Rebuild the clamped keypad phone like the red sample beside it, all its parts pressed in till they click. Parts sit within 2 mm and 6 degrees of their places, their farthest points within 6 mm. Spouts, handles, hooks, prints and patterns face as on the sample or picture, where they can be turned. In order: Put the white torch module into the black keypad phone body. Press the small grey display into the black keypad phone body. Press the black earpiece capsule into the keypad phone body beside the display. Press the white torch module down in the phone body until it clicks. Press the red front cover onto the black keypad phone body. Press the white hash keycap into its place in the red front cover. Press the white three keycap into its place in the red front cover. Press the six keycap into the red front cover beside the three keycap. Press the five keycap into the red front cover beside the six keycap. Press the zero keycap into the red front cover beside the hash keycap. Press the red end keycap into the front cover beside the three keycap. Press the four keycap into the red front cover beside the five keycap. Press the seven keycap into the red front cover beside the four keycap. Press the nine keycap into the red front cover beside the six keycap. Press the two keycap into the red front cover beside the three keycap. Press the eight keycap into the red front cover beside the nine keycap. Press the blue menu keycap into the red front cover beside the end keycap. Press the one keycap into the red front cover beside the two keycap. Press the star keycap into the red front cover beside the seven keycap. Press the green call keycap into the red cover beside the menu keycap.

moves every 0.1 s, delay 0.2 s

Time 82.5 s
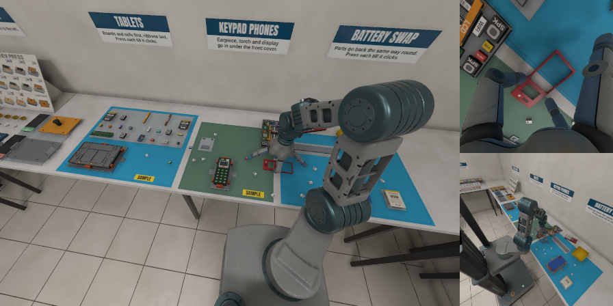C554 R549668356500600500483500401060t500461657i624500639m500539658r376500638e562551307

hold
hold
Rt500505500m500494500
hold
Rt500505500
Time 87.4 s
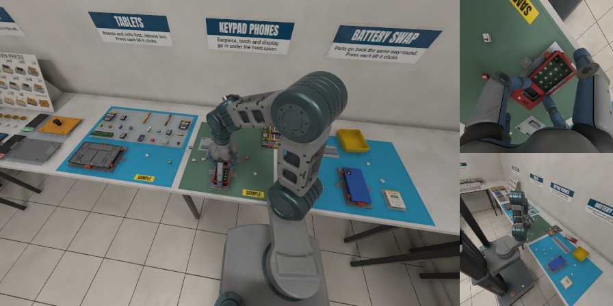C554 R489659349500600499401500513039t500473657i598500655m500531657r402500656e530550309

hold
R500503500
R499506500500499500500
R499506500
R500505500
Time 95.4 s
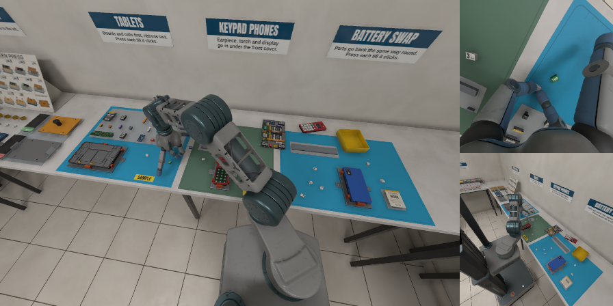C554 R431669368500600500407500537003t500489658i624500638m500511658r376500638e483574327

Rt500508495i498500502m500487493r503500503
Rt500516490i495500504m500477485r506500505
Rt500520487i493500506m500471479r507500506
Ri493500506r507500505
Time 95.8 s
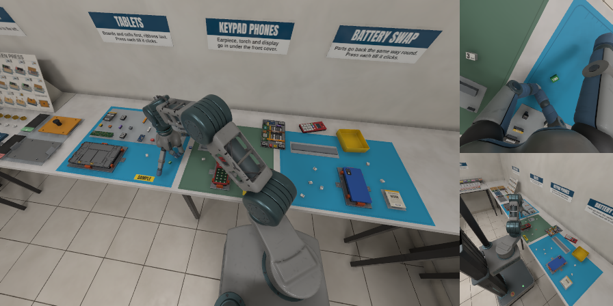C554 R431669368500600500407500537000t500493657i623500639m500508657r377500639e483574327

Rt500519488i493500505r507500505
Ri493500505r507500505
Ri493500505r507500505
Ri493500505r507500505
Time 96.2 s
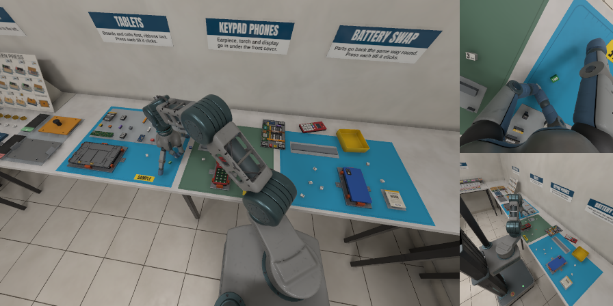C554 R431669368500600500407500537000t500493657i615500646m500508657r386500646e483574327

Ri493500505r507500504
R500498500i493500504r507500504
R500495500i496500502r508500504
R502485499500503500500
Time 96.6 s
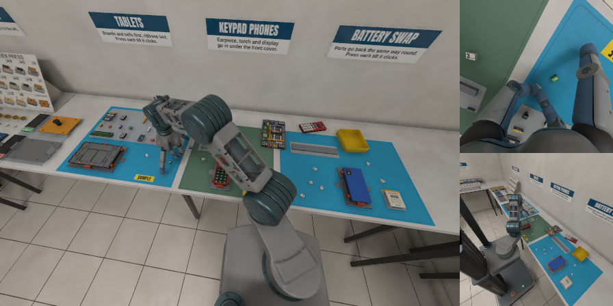C554 R431669368500600500407500537000t500493657i607500652m500508657r394500651e483574327

R505472497500508500500i497500501r506500503
R508469495500514500500i496500502
R512476492500517500500
R514487491500519500500i496500502e516488494
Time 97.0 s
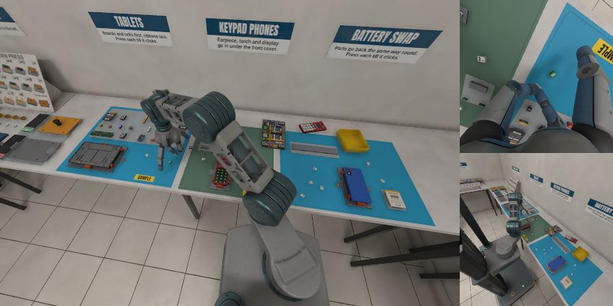C554 R432660368500600500411500545000t500493657i602500654m500508657r401500655e485571325

R514495491500519500500e514490495
R514499492499519500500
R513500491499519500500
R514500491500519500500
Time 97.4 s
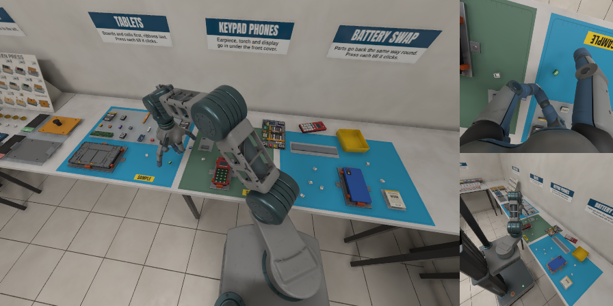C554 R438655364500600501427500568000t500493657i598500656m500508657r402500656e490565322

R515499491500519500500
R514500491500519500500
R514500491499519500500
R515500491499519500500
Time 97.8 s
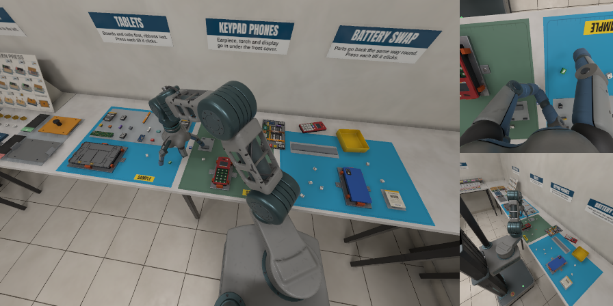C554 R444655360500600500449500586000t500493657i598500656m500508657r403500656e495561319

R515500491500519500500
R514500491500519500500
R514499491500519500500
R514500491500519500500
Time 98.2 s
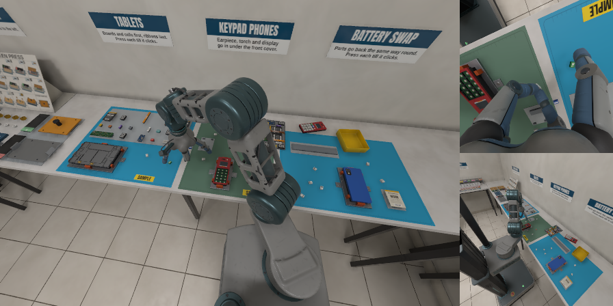C554 R450656356500600500476500597000t500493657i598500656m500508657r403500656e500557316

R514500491500519500500
R514500491499519500500
R515500491499519499500
R515500491500519499500
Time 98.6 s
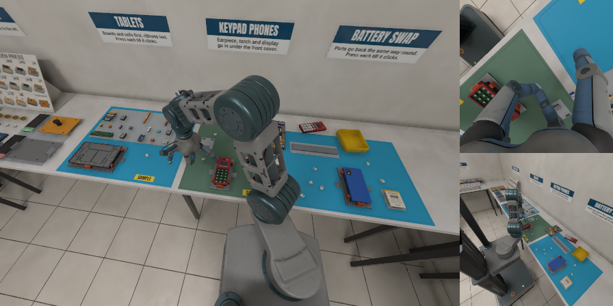C554 R456656352499600500504500600000t500493657i598500656m500508657r403500656e505554313

R514499491500519500500
R514499491500519500500
R514500491500519500500
R514500490499519500500
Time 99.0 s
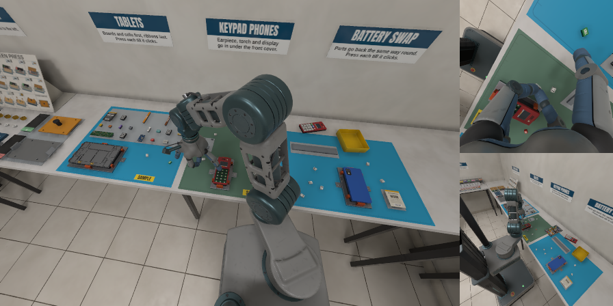C554 R463655349500600500533500594000t500493657i598500656m500508657r403500656e509552310

R514500491499519500500
R514500492500519499500
R514500491500518499500
R514500490500518500500
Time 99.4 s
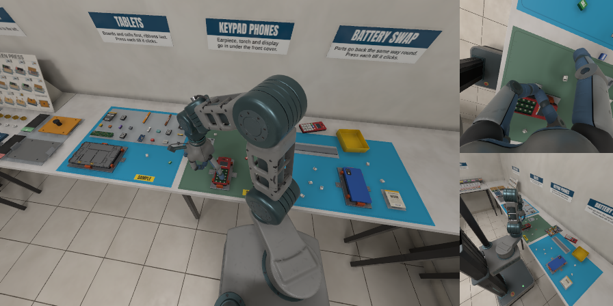C554 R469656345500600500558500581000t500493657i598500656m500508657r403500656e513550306

R514500491500519500500
R514500491500519500500
R514500491500519500500
R514499491500519500500
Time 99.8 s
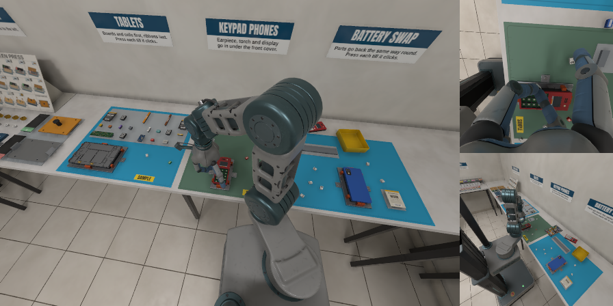C554 R476656340500600500581500559000t500493657i598500656m500508657r403500656e519548300

R514499491499519500500
R514500491499519499500
R514500491500519499500
R514501491500519500500
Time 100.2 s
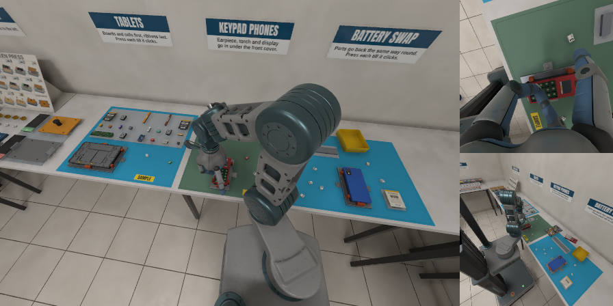C554 R481655337500600500593500537000t500493657i598500656m500508657r403500656e522548296

R514501491500519500500
R514503492500519500500
R512504492500519500500e516501499
R509506494500517500500e520501510
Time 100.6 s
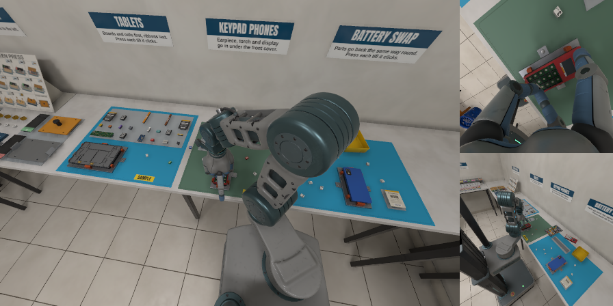C554 R487656333500600500600500509000t500493657i598500656m500508657r403500656e526548291

R507507497500512500500e514500513
R503505498500506500500e506499510
R500502499e502500505
hold
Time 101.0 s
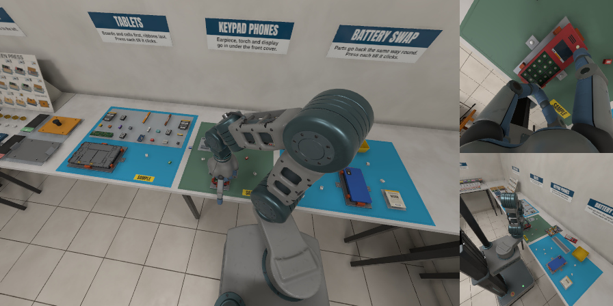C554 R490658331500600500599500487000t500493657i598500656m500508657r403500656e532548293

hold
hold
R500503499
R500505499
R500506500
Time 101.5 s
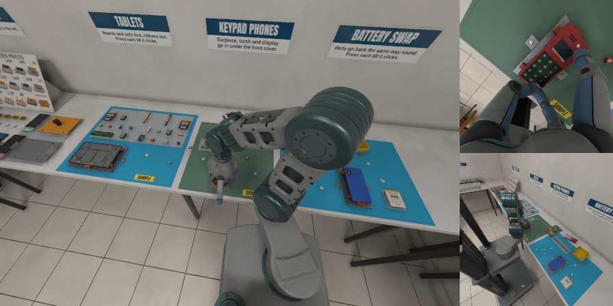C554 R491659331500600500599500486000t500493657i598500656m500508657r403500656e533548294

R500505500e499500507
R500505500e500500508
R501506500e498500506
R500509500e495501507
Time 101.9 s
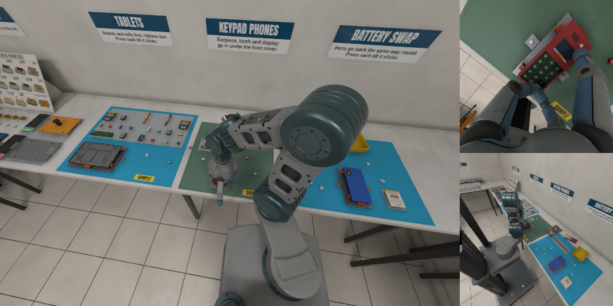C554 R491661331500600500599500486000t500493657i598500656m500508657r403500656e532548296

R500512500e494501509
Re494501507
R500512500
hold
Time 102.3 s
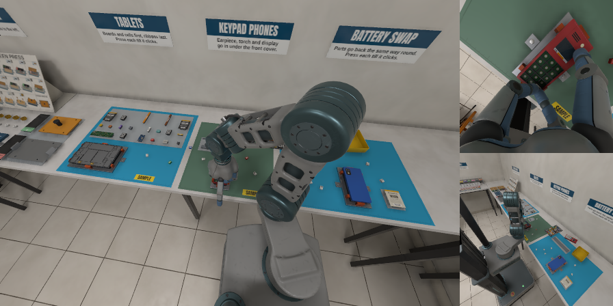C553 R490662331500600501599500486000t500493657i598500656m500508657r403500656e532548298

R501511501499500500500
hold
hold
R500505500
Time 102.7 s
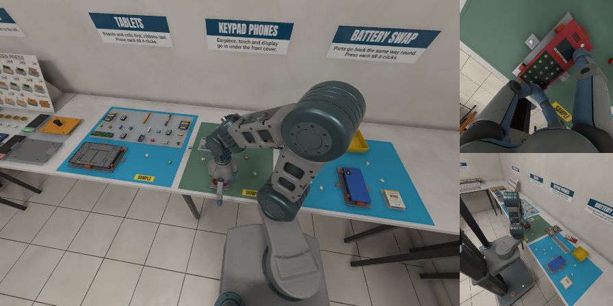C553 R490662331500600500599500486000t500493657i598500656m500508657r403500656e532548298

R500500500m500471480
R500499500t500513492i506500497m500478486r493500497e504500502
Rt500503497i515500491m500493495r485500492e504500504
Rt500495500i520500487m500504500r480500488
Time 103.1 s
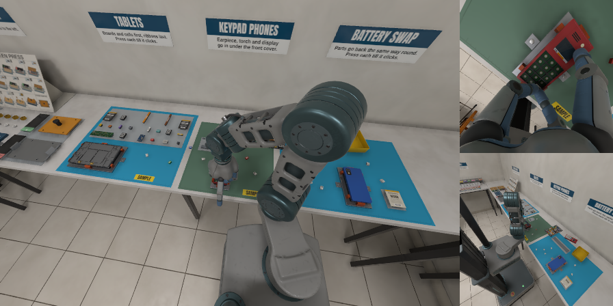C554 R490661331500600500599500486000t500493657i598500656m500508657r403500656e533548297

Rt500494501i518500488m500505501
Ri512500491m500505501r488500491
Ri508500493r492500493
R501499500
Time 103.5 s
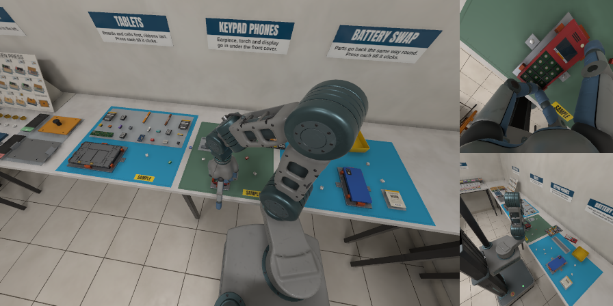C554 R490661331500600500599500486002t500489657i616500645m500510657r385500646e534548299

R500498500r496500497
R500495500e506500501
R499492502t500497500m500504500e507500502
R494490509500498500500
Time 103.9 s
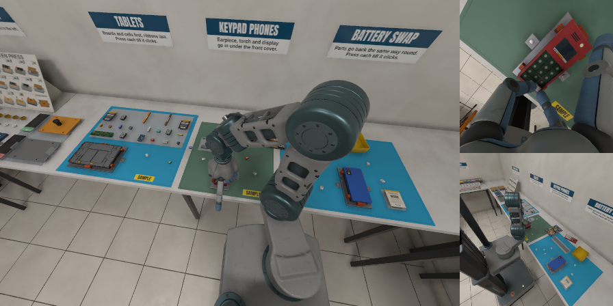C554 R490661331500600500599500486007t500487658i624500639m500513657r377500639e534548298

R485490518500495500500t500497500m500503500
R475492529500493500500
R468495538500492500500
R465500542500491500500
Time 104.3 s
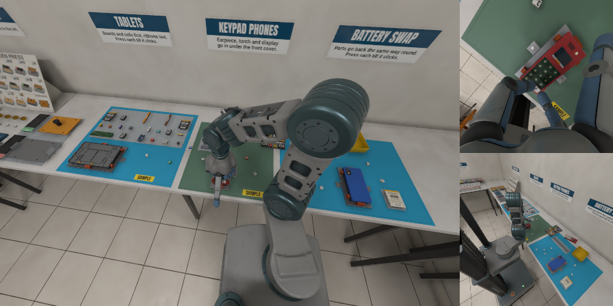C554 R487657335500600500599500490013t500484658i624500638m500516657r376500638e534548300

R465504542501491500500
R469505538501491500500
R474506532501492500500
R481515522501494501500
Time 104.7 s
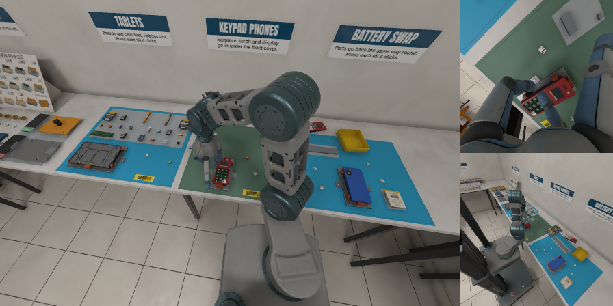C554 R473656351500600499600500502014t500483658i624500638m500516657r376500638e519552312

R489524513501496501500
R496519506
R499507501
hold
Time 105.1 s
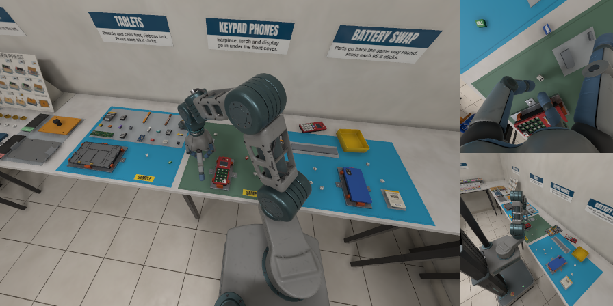C554 R464662361500600499599500512014t500483658i624500638m500516657r376500638e509558321

hold
R501506505
R501512508
R501511507
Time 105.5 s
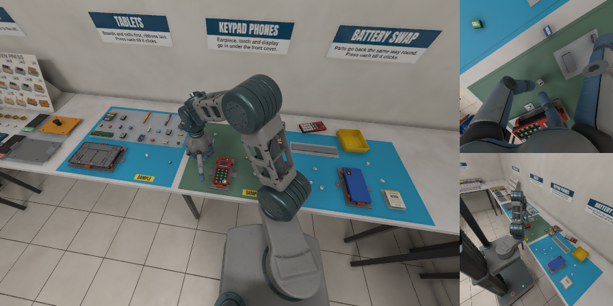C554 R464664362500600500599500512014t500483658i624500638m500516657r376500638e508558321

R500507503
R500503500
R500501499
hold
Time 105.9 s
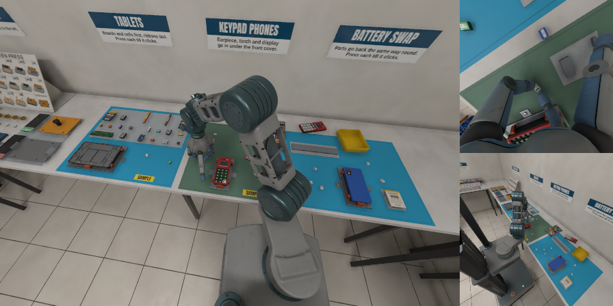C554 R464668364500600500599500512014t500483658i624500638m500516657r376500638e506560324

Rt500505500m500495500
hold
Rt500506500m500495500
Rt500506500m500495500
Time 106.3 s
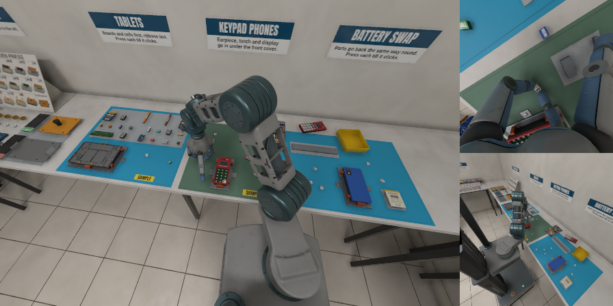C554 R464669364500600500599500512012t500484658i624500638m500516657r376500638e506560324

Rt500506500m500495500
Rm500495500
Rt500505498m500494497
Rt500513492i497500503m500482489r503500503
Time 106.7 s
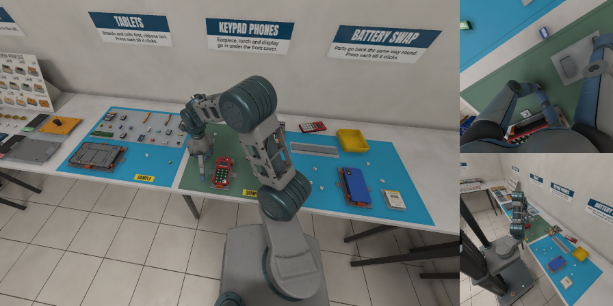C554 R464668364500600500599500512000t500492658i624500638m500510658r376500638e506560324

Rt500520487i494500506m500472480r506500506
Rt500521487i493500506m500470479r507500506
Ri492500506r508500506
Ri493500506r507500506
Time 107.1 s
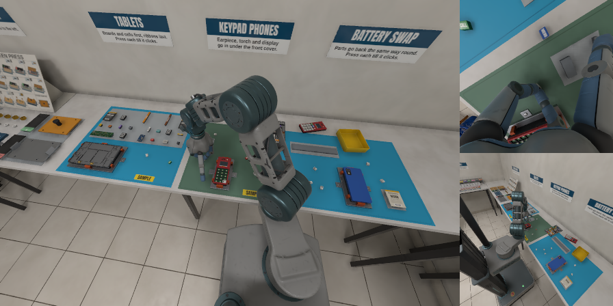C554 R464668364500600500599500512000t500494657i621500641m500508658r378500640e506560324

Ri493500505r507500505
Ri493500505r507500505
Rr506500504
R500499500i495500503r505500503
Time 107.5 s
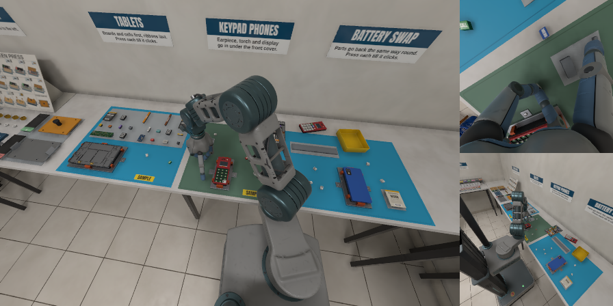C554 R464668364500600500599500512000t500494658i613500648m500508658r387500648e506560324

R500495500r504500502
R501484500500497500500i497500502r503500502
R502468498500491500500i496500502r504500502
R504466497500486500500r504500502
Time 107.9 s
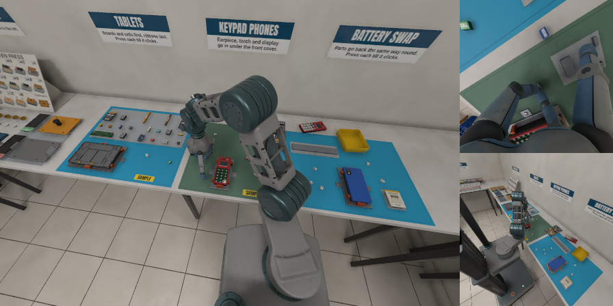C554 R464668364500600500599500512000t500494658i606500652m500509658r394500652e506560323

R506478495500483500500i498500501r502500501
R507491495500482500500i497500501r503500501
R507498495499481499500i497500501r503500501
R507500495499481499500
